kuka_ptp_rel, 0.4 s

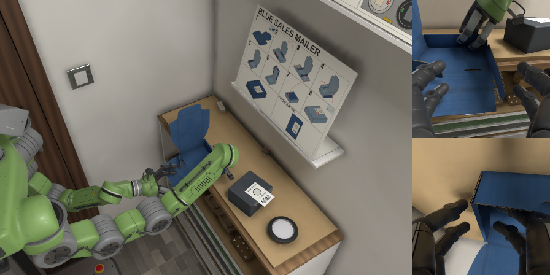R joints -2 49 18 53 75 -123 -121, 723 -36 907, 26 55 -79, -96 12 -24, 34, tips 19 -25 147, 18 25 146, -18 25 147, -18 -25 146. L joints -45 -24 45 102 -25 -68 145, 535 -52 912, 96 -14 -22, -15 -99 0, 96, tips 19 56 147, 18 -56 147, -18 -56 147, -18 56 147. Torso joints 541. Base. Camera 189 -841 2050, 35 59 -73, 86 -51 0

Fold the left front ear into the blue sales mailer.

R: GRIP(52.3)
L: PTP_REL {A1 3.88, A2 0.05, A3 0.11, A4 0.10, A5 -0.68, A6 -1.16, A7 0.98}
L: GRIP(95.8)
